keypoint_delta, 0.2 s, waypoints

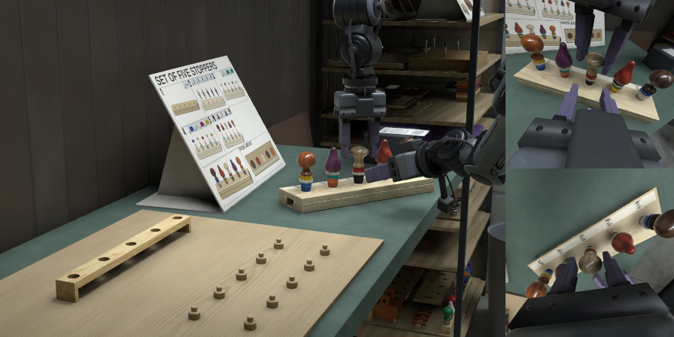R 215 340 1565, 1 100 0, 99 -1 15, 48. L 253 375 1517, -57 36 74, 79 0 61, 43. Base. Camera 439, 0 23 97, 100 1 0

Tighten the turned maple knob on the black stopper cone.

R501500500531499452467500548 L500500500500500500499500500 B500501500
